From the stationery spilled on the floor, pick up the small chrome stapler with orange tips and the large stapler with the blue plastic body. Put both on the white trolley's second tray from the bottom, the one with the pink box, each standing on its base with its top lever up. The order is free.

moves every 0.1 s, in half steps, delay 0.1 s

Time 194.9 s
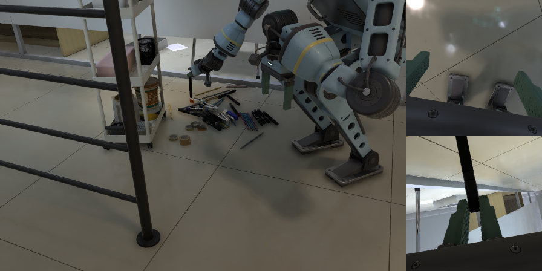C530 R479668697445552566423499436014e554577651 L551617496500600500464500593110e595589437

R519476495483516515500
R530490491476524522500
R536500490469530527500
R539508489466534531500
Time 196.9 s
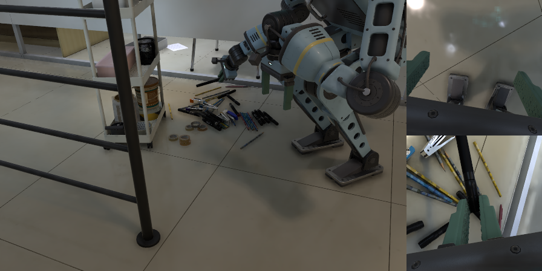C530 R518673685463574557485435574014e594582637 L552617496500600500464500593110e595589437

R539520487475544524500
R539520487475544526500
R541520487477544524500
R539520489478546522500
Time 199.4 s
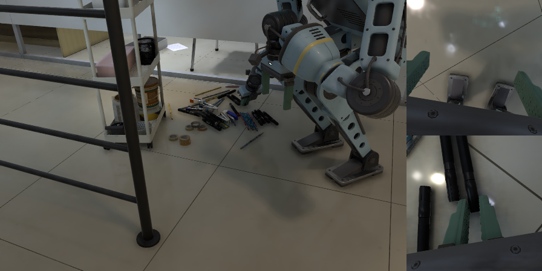C530 R546703676477586546589499545020e587595613 L552617495500600500464500593110e595589437

hold
hold
R500498500
R500492500
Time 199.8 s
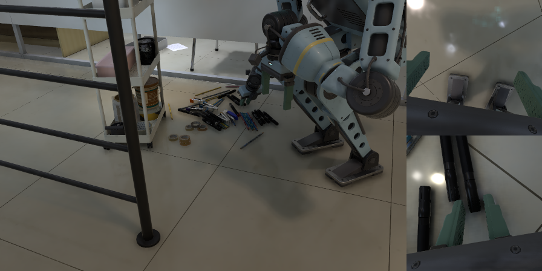C530 R546703676477586546589499545025e587595613 L552617495500600500464500593110e595589437

R502484498
R503470496
R499456496
R486448500498498500500
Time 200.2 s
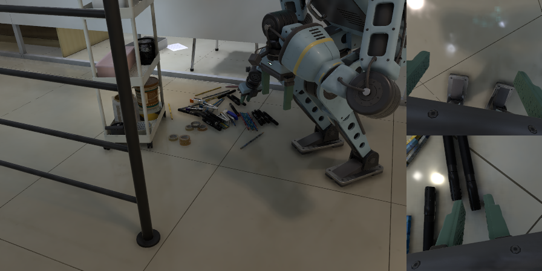C530 R546696676478586546589499545025e594593611 L552617495500600500464500593110e595589437

R469450501496496499500
R442462506496490499500
R421476508494488499500e479496547
R409486508492486501500
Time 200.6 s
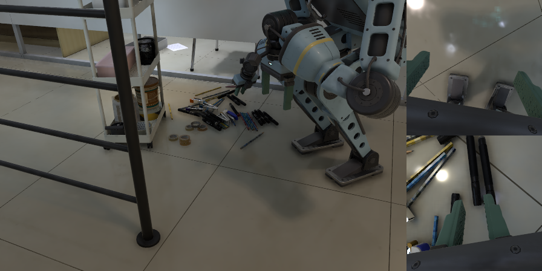C530 R536688676476587543587500549025e597591614 L552617495500600500464500593110e595589437

R409494508492486501500
R413500507494486499500
R420504506494486499500
R424508507494488499500
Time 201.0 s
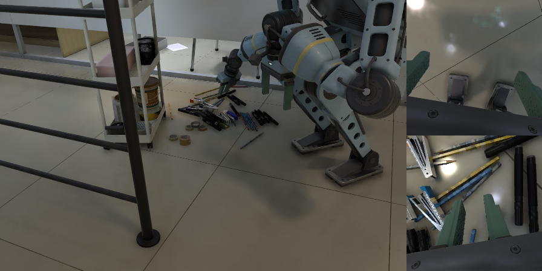C530 R517687678472589536582502558025e587591625 L552617495500600500464499593110e595589437

R426512507494488501500
R430512506494488501500
R436510505496490499500
R451508503496494499500
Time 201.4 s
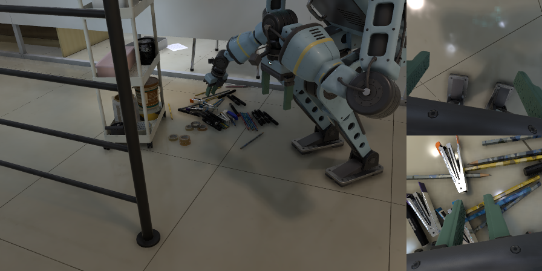C530 R501689679469591529576505565025e572591632 L552617496500600500464499593110e595589437

R469506503498496500500
R487502502
hold
hold
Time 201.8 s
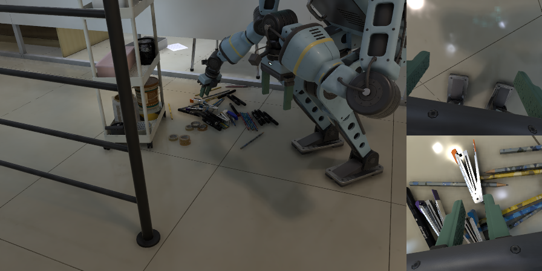C530 R495690680469591528574505567025e563591634 L552617495500600500464500593110e595589437

hold
hold
R502500500
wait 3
R498506500500498498505
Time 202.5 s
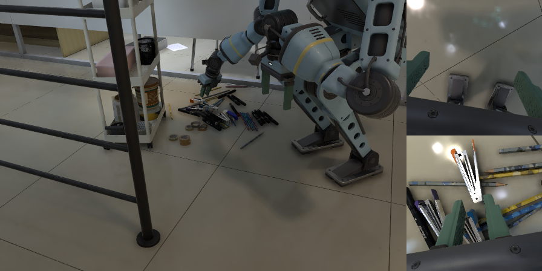C530 R496690680469591528574505567025e563591634 L552617495500600500464500593110e595589437

R498512502502498498500
R495520505505498497500
R493526507505498495500
R493528507505498495500
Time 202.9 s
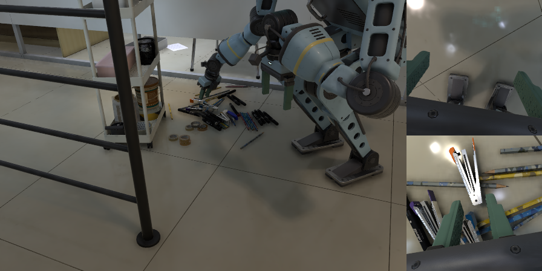C530 R495694681470591529573502568030e559591633 L552617495500600500464500593110e595589437

R495526503505498495500
R496520501
R498514502
R502510502
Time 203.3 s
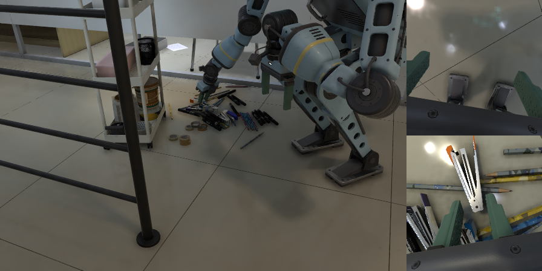C530 R494699681472591531573498569030e547590632 L552617496500600500464500593110e595589437

R500506500
hold
R500500500
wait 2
R500500500500500500497
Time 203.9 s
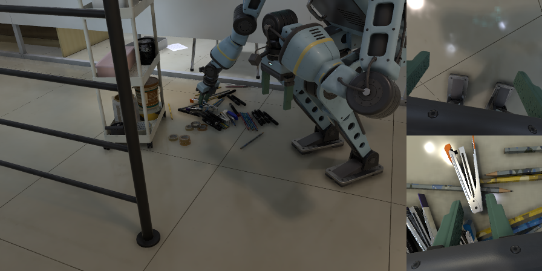C530 R494700681472591531573498569030e542589631 L552617495500600500464500593110e595589437

hold
R500500500500500500497
hold
R500500500500500500497
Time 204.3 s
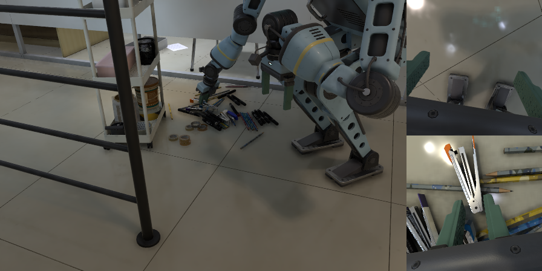C530 R494700682472591531573498569025e542589631 L552617495500600500464500593110e595589437

hold
R500500500500500500497
hold
R500500500500500500497
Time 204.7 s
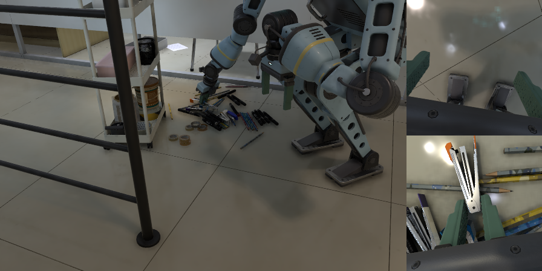C530 R494700682472591531573498569019e542589631 L552617495500600500464500593110e595589437

hold
R500500500500500500497
hold
hold
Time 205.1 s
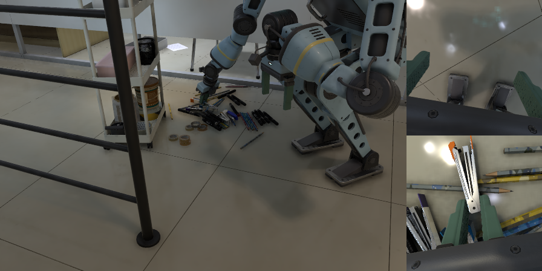C530 R494700682472591531573498569016e542589631 L552617495500600500464500593110e595589437

hold
hold
hold
R498502500
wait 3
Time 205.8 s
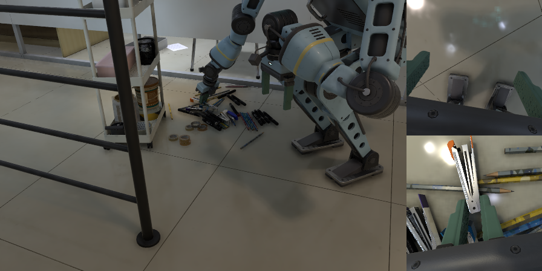C530 R494700682472591531573498569016e541588631 L552617495500600500464500593110e595589437

hold
R500496500
R500490500
R502478500
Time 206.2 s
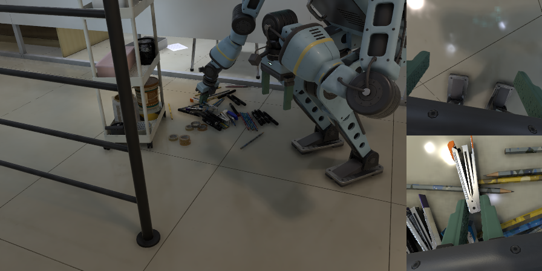C530 R494700682472591531573498569016e542589631 L551617495500600500464500593110e595589437

R502464498
R504452491500494498500
R501446482499486496500
R500450467497474491500
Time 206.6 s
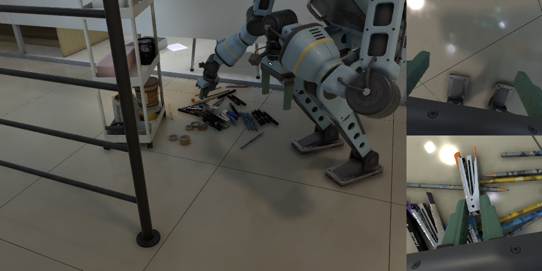C530 R494693681473591531571498570016e558591633 L552617495500600500464500593110e595589437

R500460453496464487500
R503476440495454483500
R504490430496446479500
R505494428496442479500
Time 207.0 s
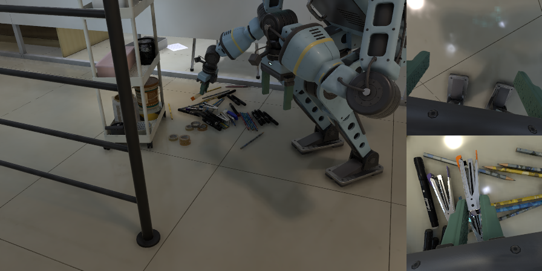C530 R495684669476595520546493589016e569587640 L552617495500600500464500593110e595589437

R505496428493440481500
R502498429491440484500
R503498427488440486500
R505498428488440488500
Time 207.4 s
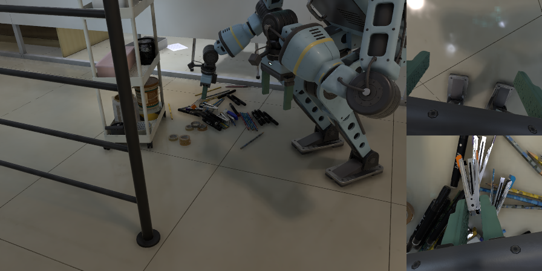C530 R496683655482598508507493600016e568584644 L552617496500600500464500593110e595589437

R505498428488440490500
R503500427487440492500
R503502427487440494500
R505502428485442495500
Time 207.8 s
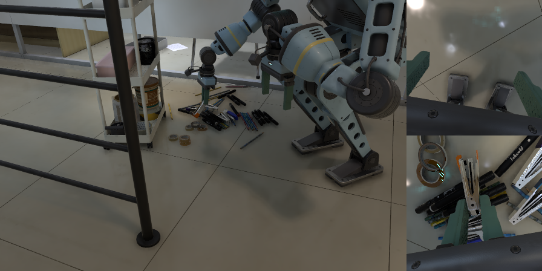C530 R497683638491599493461502592016e564582647 L552617495500600500464500593110e595589437

R505504428484440497500
R503504427482440501500
R505506428481442503500
R507508428481442505500
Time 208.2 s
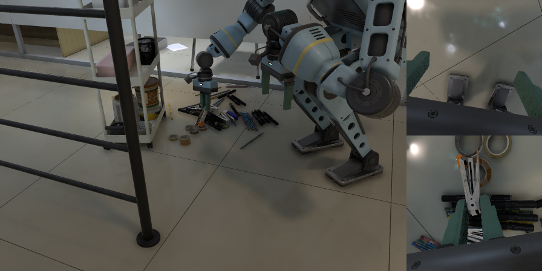C530 R499684620500597477421514560016e557582646 L552617496500600500464500593110e595589437

R505508426479442506500
R505508428478442508500
R505508428476442510500
R505510428476444512500
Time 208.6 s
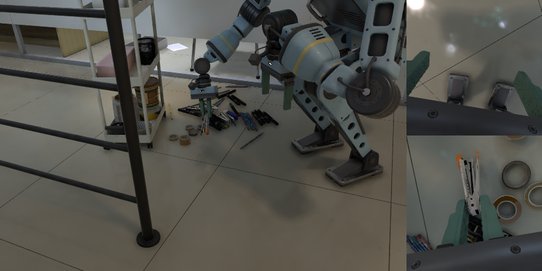C530 R500686604508593464403515518016e551585640 L552617495500600500464500593110e595589437

R505512428475446516500
R505522436475452514500
R506532446480458511500
R503542460486468510500
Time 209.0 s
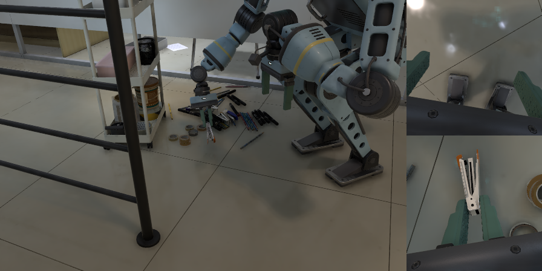C530 R501689591515587453402507482016e547589633 L552617495500600500464500593110e595589437

R501548474491480506500
R502546486495490503500
R501540494498496502500
R500528500
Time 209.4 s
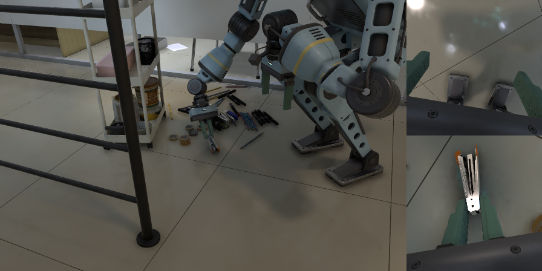C530 R502700584519584449407500465016e537593616 L552617495500600500464500593110e595589437

R500514500
hold
hold
hold
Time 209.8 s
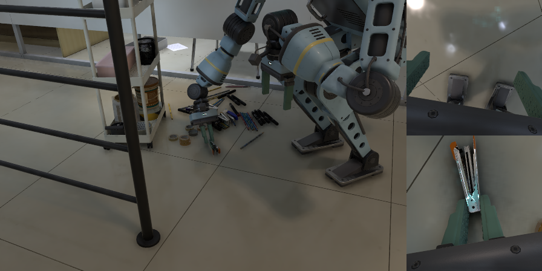C530 R502703584519584449407500464016e535593613 L552617495500600500464500593110e595589437

hold
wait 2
R502500502
hold
hold
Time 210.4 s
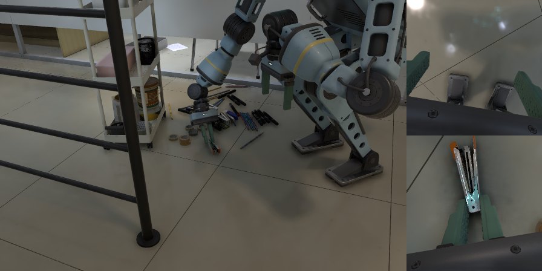C530 R502703585519584449407500464016e535593613 L552617495500600500464500593110e595589437

hold
R498500500500500500540
R498500500500500500540
R500500500500500500540
R502500500500500500540
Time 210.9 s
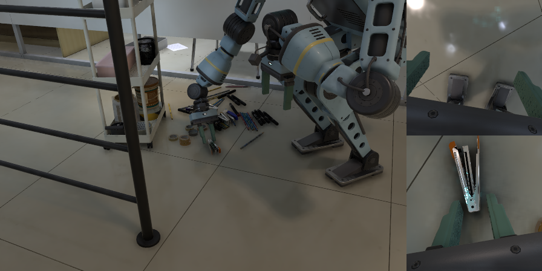C530 R502703585519584449407500464039e535593613 L552617495500600500464500593110e595589437

R500500500500500500540
R500500500500500500540
R500500500500500500528
R500500500
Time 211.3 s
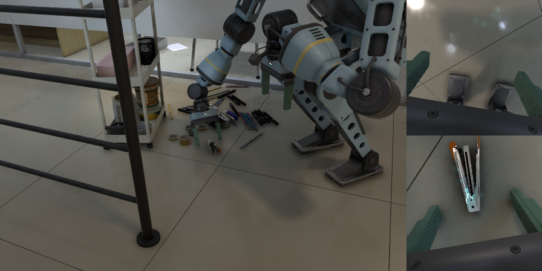C530 R502703585519584449407500464097e535593613 L552617495500600500464500593110e595589437

hold
hold
R500496500
R500488500
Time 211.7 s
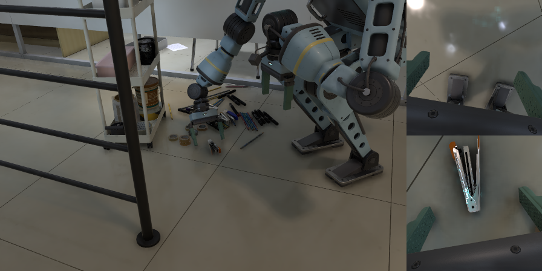C530 R502703585519584449407500464110e535593613 L552617495500600500464500593110e595589437

R500480502500498502500
R500470500501496506500
R502464498500490514500
R506464499499484526500
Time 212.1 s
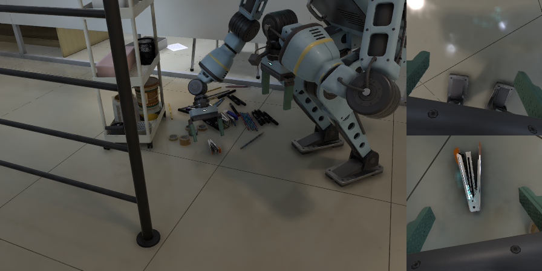C530 R502696585517585450408495460110e543592624 L552617495500600500464499593110e595589437

R507470497500478536500
R507480493498472544500
R507490493499468549500
R507494495503466551500
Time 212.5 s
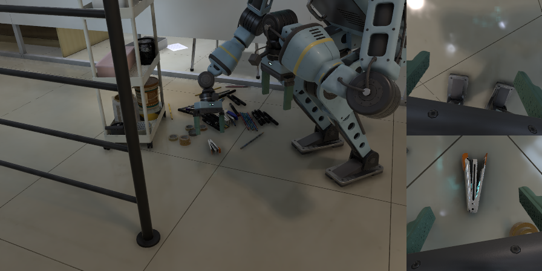C530 R503692584501587451421471446110e552590632 L552617495500600500464500593110e595589437

R507494495507466552500
R509494495509466550500
R509492495514468549500
R509492495516468550500
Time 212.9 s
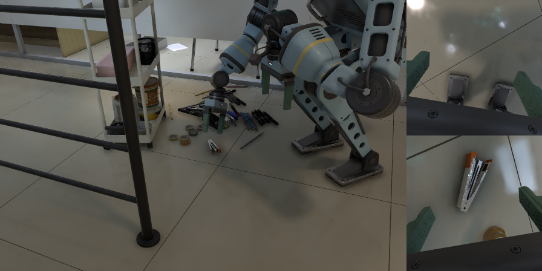C530 R505690583480587454455450426110e561588637 L552617495500600500464500593110e595589437

R509492495518468550500
R509492495522468549500
R509492495526470547500
R509492497528472546500
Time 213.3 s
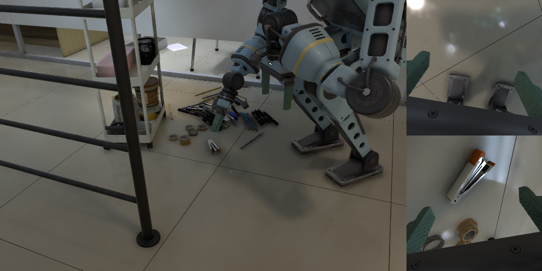C530 R507688581459581459494453412110e572588637 L552617495500600500464500593110e595589437

R511492498530472546500
R511490498533472544500
R510492500533476541500
R506492499530480536500
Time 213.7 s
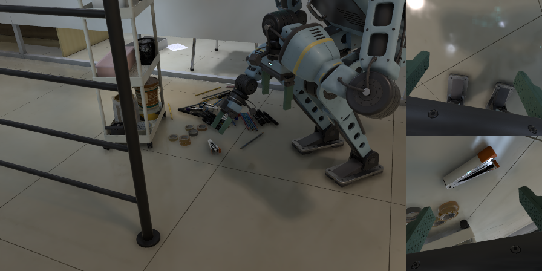C530 R509686581440573466526478406110e587590627 L552617495500600500464500593110e595589437

R507494497523484529500
R505496497515490521500
R502496498510494512500e517500471
hold
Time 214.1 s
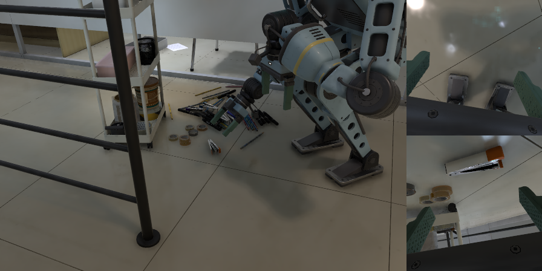C530 R510685580430565470539500408110e597591614 L551617496500600500464499593110e595589437

R500500500
hold
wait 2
R498508498
R495520493
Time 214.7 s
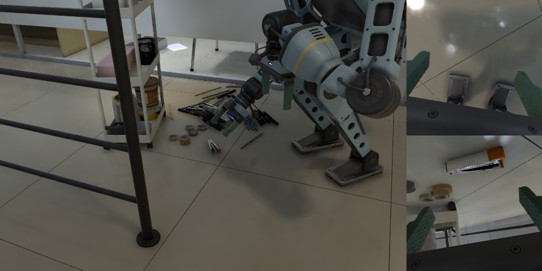C530 R511685580430565471539500408110e597591614 L552617495500600500464500593110e595589437

R490536488500500498500
R486548485
R484552487501502496500e458524452
R488550488e457520454
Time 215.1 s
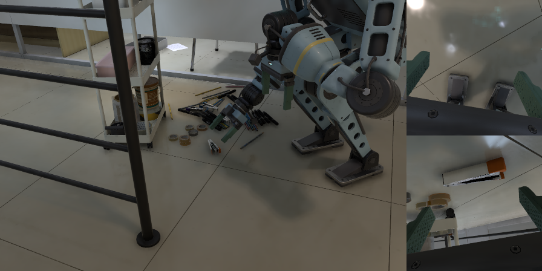C530 R508692578430565471539500408110e591594608 L552617495500600500464500593110e595589437

R490540490e460516464
R491528494
R494518497
R496510497
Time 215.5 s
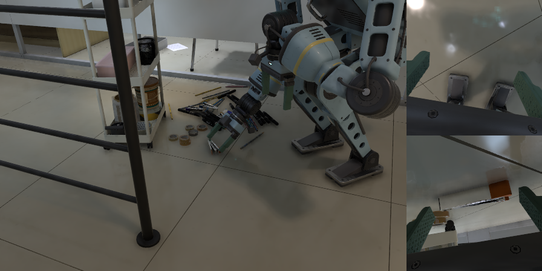C530 R506701576431566471538500408110e582598599 L552617495500600500464500593110e595589437

hold
hold
R500502500
hold
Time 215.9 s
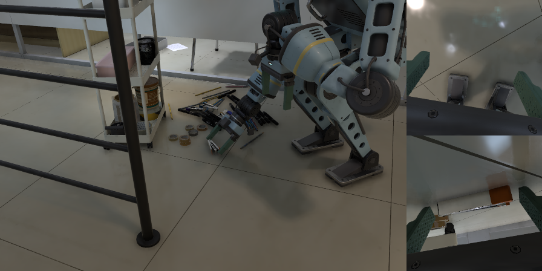C530 R505702575431566471538500408110e581598599 L552617495500600500464500593110e595589437

R500500500
R500500500500500500494
hold
R500500500500500500494
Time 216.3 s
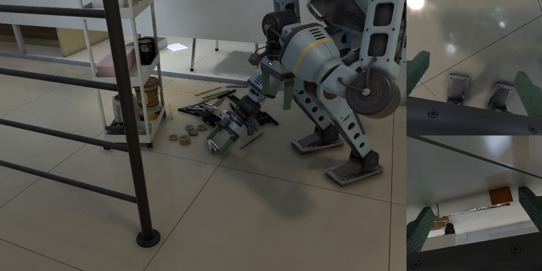C530 R505702575431566471538500408104e581599599 L552617495500600500464500593110e595589437

R502500500500500500494
hold
R500500500500500500494
hold
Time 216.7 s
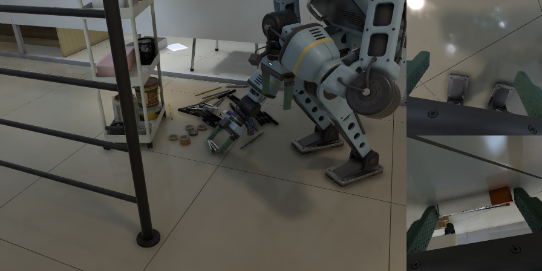C530 R505702575431566471538500408092e581599599 L552617496500600500464500593110e595589437

R500500500500500500494
hold
R500500500500500500494
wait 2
R496482499
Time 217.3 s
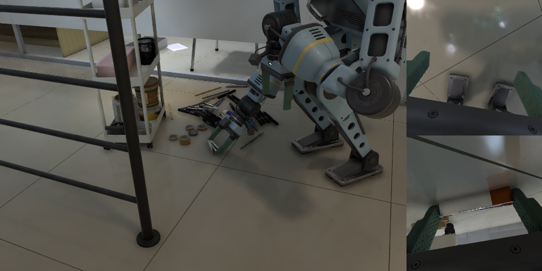C530 R505702575431566471538500408091e581599599 L552617495500600500464500593110e595589437

R494462501
R490438500
R488422498500500500500
R491432494
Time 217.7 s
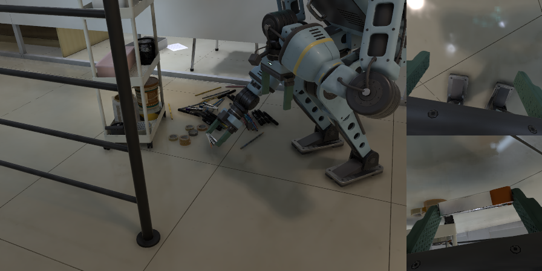C530 R504692575431567472538500408091e587596605 L551617496500600500464500593110e595589437

R495452495500500500500
R496474497
hold
hold
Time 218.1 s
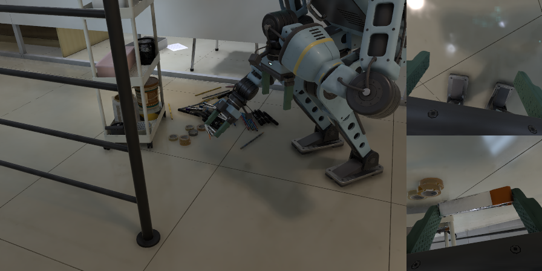C530 R503683575431567472538500407091e591593614 L552617495500600500464500593110e595589437

hold
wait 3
R498500502
R495498503500504498500
R493496505501508496500
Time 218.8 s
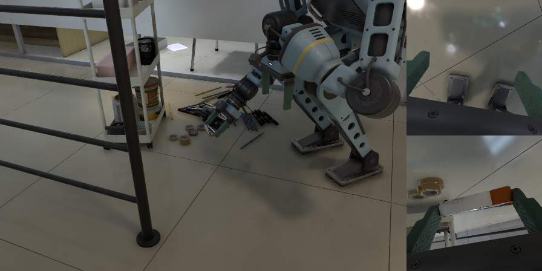C530 R503683575431567472538500407091e591593614 L552617496500600500464500593110e595589437

R489494506501510496500
R486492508501512496500
R484490509501514496500
R482488511501518494500
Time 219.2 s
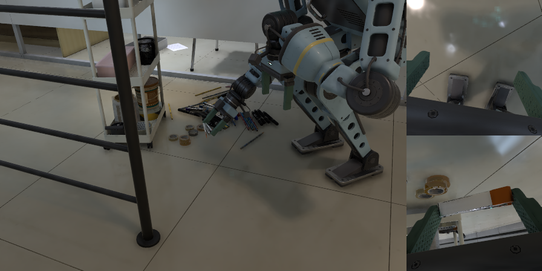C530 R500682576432570478530499405091e591593614 L552617496500600500464500593110e595589437

R481488513501520492500e492502499
R481486515501522492500e489502504
R479484517499524492500e487504506
R477482516500526490500e483504505
